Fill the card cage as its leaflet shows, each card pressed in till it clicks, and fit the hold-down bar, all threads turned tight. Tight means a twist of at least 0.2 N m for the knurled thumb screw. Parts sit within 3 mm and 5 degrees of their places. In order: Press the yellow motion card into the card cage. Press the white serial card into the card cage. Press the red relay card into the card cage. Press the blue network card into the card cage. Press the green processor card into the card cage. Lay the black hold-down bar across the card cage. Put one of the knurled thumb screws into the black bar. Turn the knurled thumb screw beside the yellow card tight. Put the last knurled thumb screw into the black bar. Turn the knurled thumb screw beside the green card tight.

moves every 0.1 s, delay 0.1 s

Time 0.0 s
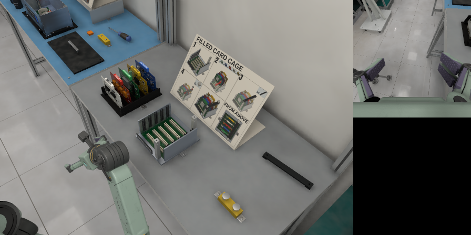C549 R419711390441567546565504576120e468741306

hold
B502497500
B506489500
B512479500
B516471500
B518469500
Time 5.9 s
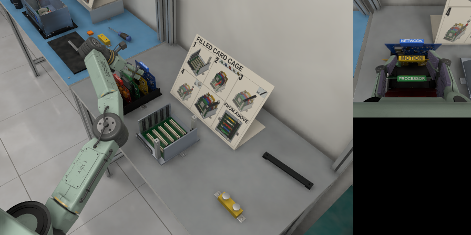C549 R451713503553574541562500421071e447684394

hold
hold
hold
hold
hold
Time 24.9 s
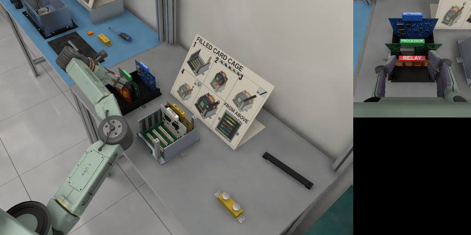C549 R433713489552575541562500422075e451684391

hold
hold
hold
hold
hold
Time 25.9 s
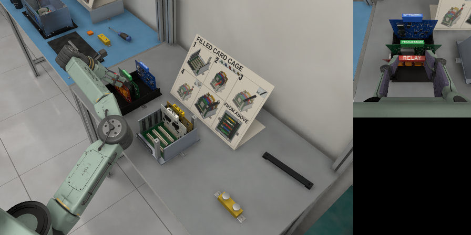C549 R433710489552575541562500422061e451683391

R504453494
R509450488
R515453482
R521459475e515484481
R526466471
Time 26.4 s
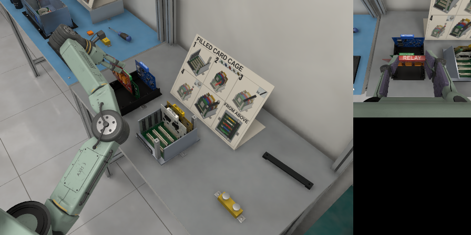C549 R437686483552575541562500422061e450671386

R531475467
R534483463499500501500
R536493463
R538498462
R538500463
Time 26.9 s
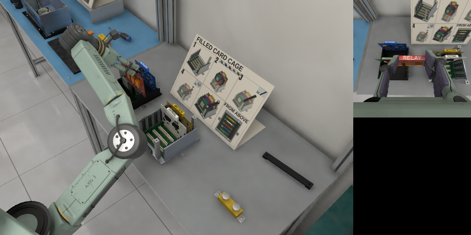C549 R454677465551575542563500422061e465667371

R538500462499501500500
R538500462e526509464
R538500462499501501500e524511464
R538501463499500501500
R538504463
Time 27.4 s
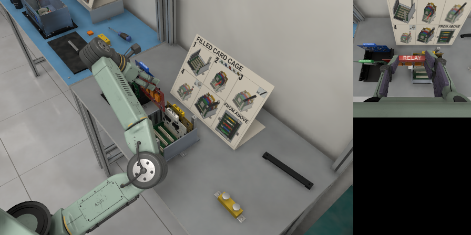C549 R474676445551576541562500422061e479671351

R531515469
R523527477499501501500e512508466
R513530487e508505475
R505523495499500500500
R500513499
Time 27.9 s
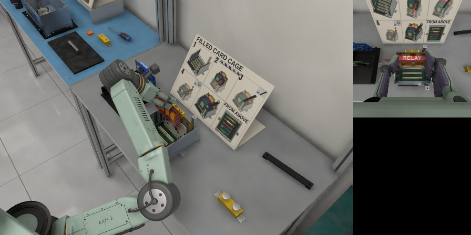C549 R487686433551576540562500421061e488676333

R500505500
hold
hold
hold
R500507500
R500515500
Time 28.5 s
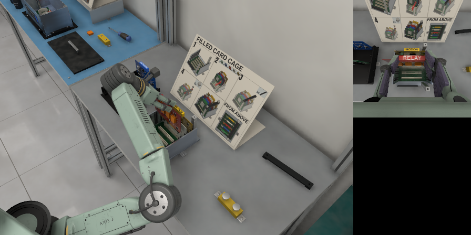C549 R487689433551576540562499422061e488678332

R500521500
R500523500
R500524500
R500525500
R500524500
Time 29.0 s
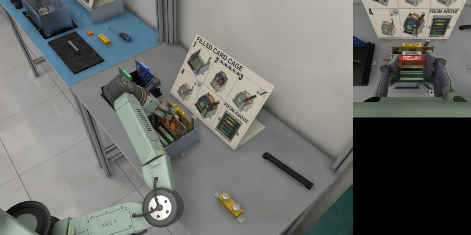C549 R487701433551576540562499422061e490683331

R499523500
R499518500
R500514500
R500510500
R500510500
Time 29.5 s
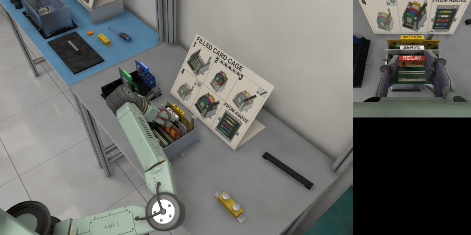C549 R487710433551576540562500422061e492688329

R500513500
R501515500
R501515501
hold
hold
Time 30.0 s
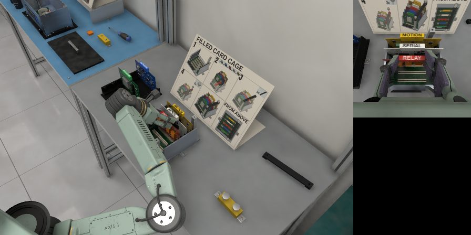C549 R486712432552575541562500422061e492689329

R501505501
R501501501498500502514
R501500500
hold
R500498500
hold
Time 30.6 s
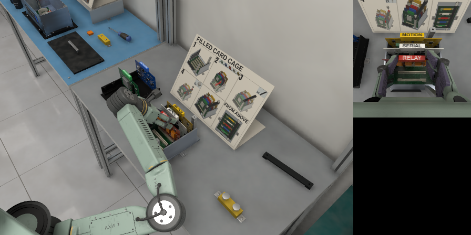C549 R487712433551577540562500422070e492689329

hold
hold
hold
R500488501
R499476504
R494471517501500499500
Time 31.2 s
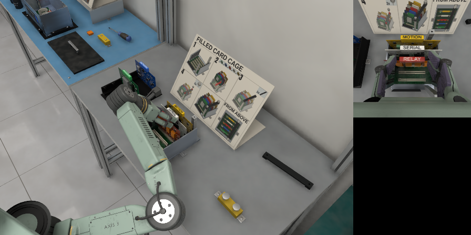C549 R487708433551577540562499422076e492688330

R489474532
R484486544
R483497548
R482503551
R482503551501500499500
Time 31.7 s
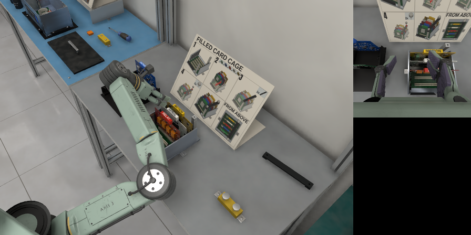C549 R480700453551576540562499421076e485680347

R481503551
R481503551
R482504552502499499500
R482504552
R482503552
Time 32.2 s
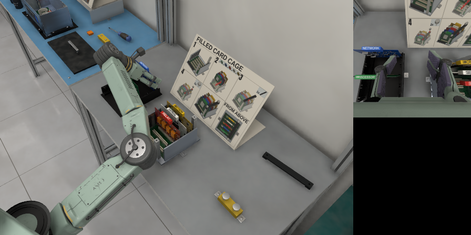C549 R470702479552576540562500422076e471679371

R481503551501500499500
R482503550
R483503548
R487503537
R491503527502499499500
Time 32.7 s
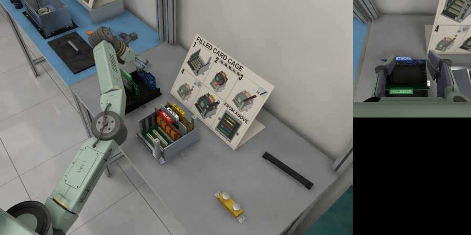C549 R461703505552576540562499421076e446681393

R497501514
hold
R500500501
R500501500
hold
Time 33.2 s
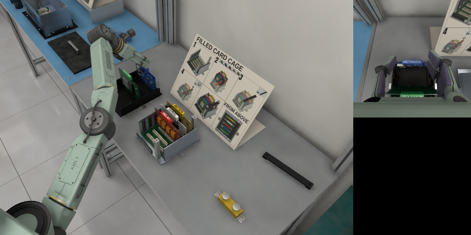C549 R459703510552574542562500422076e436682398

hold
hold
R500511500
R500521500
R501525500
R500521500
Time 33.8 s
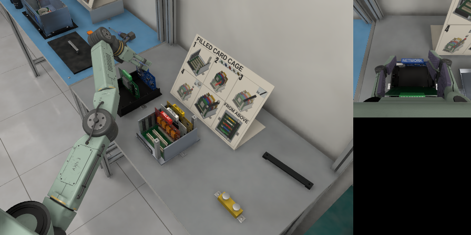C549 R459708510552574542562500422076e439684397

R500513500
hold
hold
R499500499500500500475
hold
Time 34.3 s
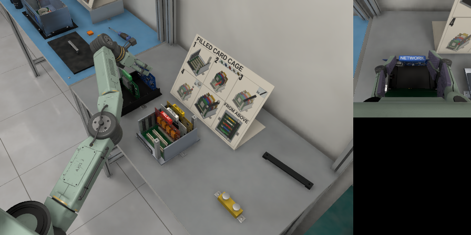C549 R459713510552574542562500422076e441686397

R500500500
hold
hold
hold
hold
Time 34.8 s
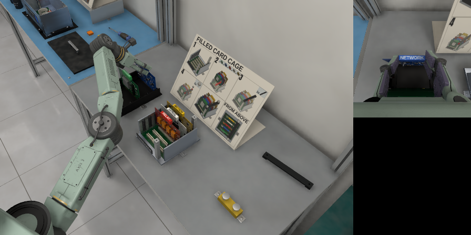C549 R459713510552574542562500422062e441686397

hold
hold
hold
R500487500
R501472500
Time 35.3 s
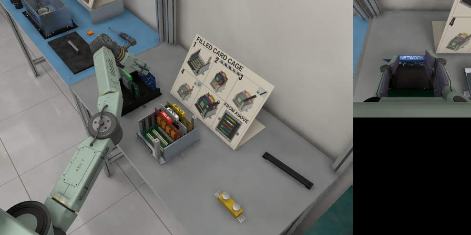C549 R459713510552574542562500422061e441686397

R502456497
R505449493
R511448486
R516451478
R520459469
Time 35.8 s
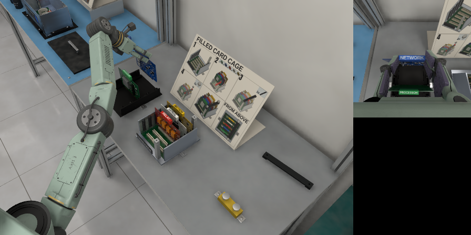C549 R461695508552574542562500422061e436676396

R520467461
R517479454499500501500e547491466
R514489448
R512496445
R511499444499501501500
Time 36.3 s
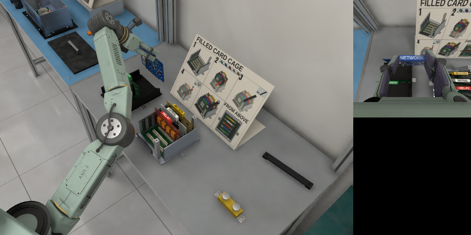C549 R471677486552574542563500422061e457669380

R510500443
R510501444
R510501444
R510501444498500501500
R510501444498500502500
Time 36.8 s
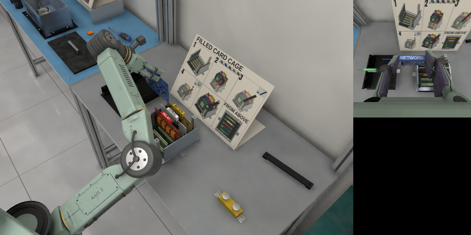C549 R476676456552574542562501422061e477668355

R510503445e520510457
R508514452
R506527462
R504531478
R502527491e505509487
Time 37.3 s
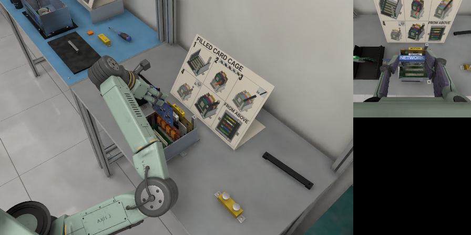C549 R480682430551575541563500422061e487675333

R500515499e501500494
R499506500
hold
hold
hold
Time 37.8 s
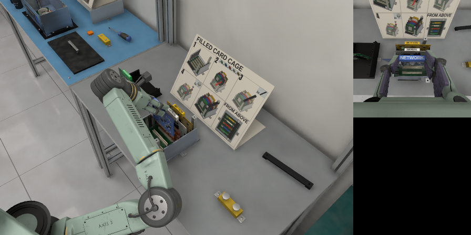C549 R481689428551576541562500422061e489677329

hold
R501507500
R501515500
R500521500
R499523500
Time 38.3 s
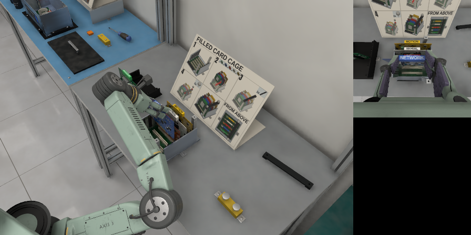C549 R481693428551576541562500422061e489678328

R500524500
R500525500
R500524500
R500522500
R500518500
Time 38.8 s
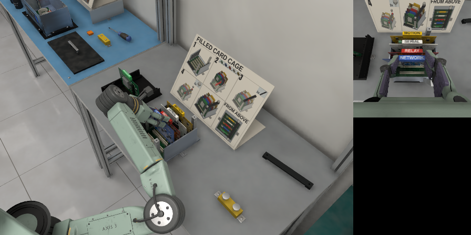C549 R481705428551576541562500422061e491684327

R500513500
R500510500
R500511500
R500513500
R501515500499500501500
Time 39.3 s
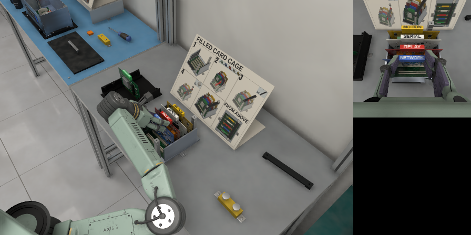C549 R481711428551575541562500422061e492687326

R501514501
R501511501
hold
hold
R502505501
R502501501498500502514
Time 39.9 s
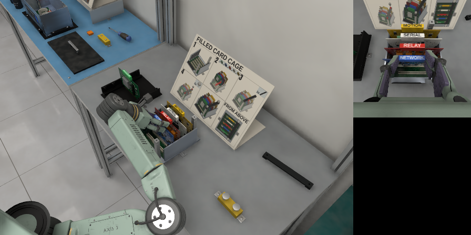C549 R480712428552575542562500422061e492688326

R501500500
hold
hold
R500499500
hold
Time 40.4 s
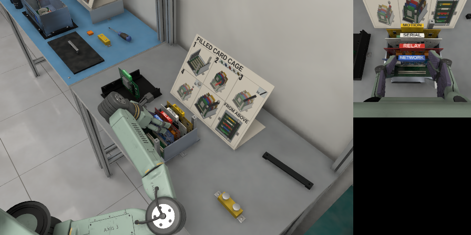C549 R481712428551576540562500422076e492688326

hold
hold
R500488501
R498477504
R492471514
R485474527
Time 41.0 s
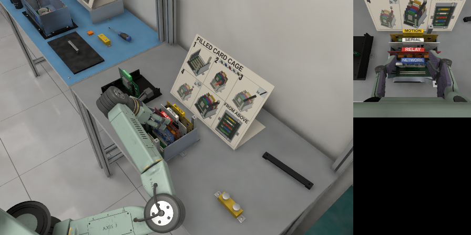C549 R481707429551576540562500422076e491685328

R478485538501500499500
R474496544
R474502546
R474503546
R474503545
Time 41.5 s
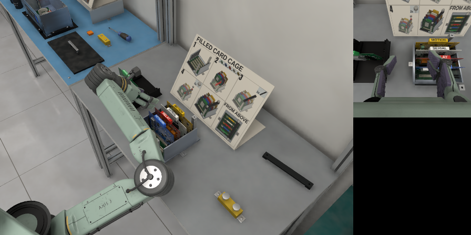C549 R468701450551576541562500422076e484678348

R474503545501500499500e475501545
R474503545
R474504546
R474503546
R474503545
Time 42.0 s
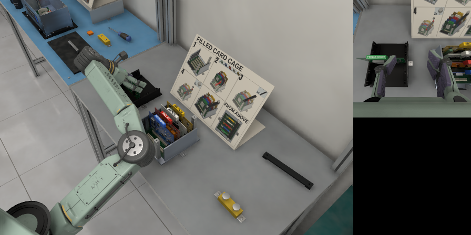C549 R455702474552575540562500421076e470677372

R474503544
R476503542501499499500
R482503533
R487502524
R494502512
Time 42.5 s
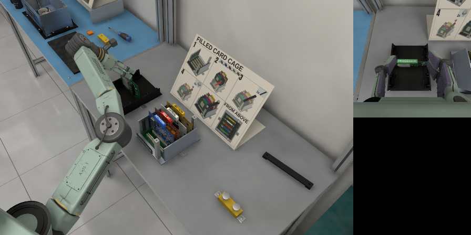C549 R443703494552575541562499422076e450678389

R498501504
hold
R500501500501500500500
R500501500
hold
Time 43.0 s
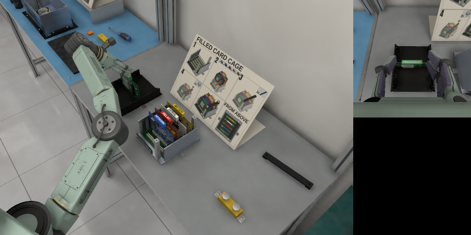C549 R442703496552575541562500422076e448679391

hold
R500511500
R500521500
R501525501
R501520500
R500512500
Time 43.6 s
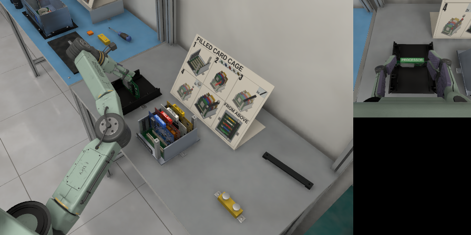C549 R442709496552575542562500422076e449682391

hold
hold
R500500500500500500475
hold
hold
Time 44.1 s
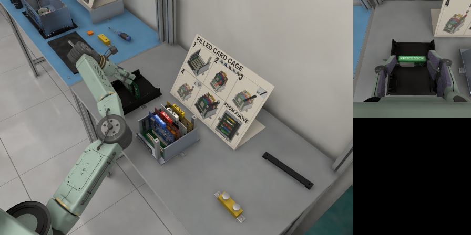C549 R442713496552574542562500422075e450683391

hold
hold
hold
hold
hold
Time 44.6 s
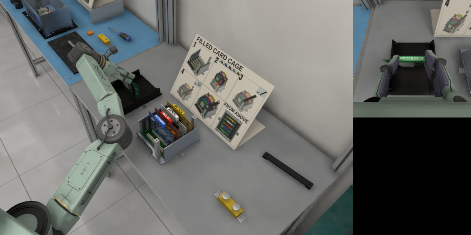C549 R442713496552574542562500422062e450683391

hold
hold
R500487500
R500473499
R501458497
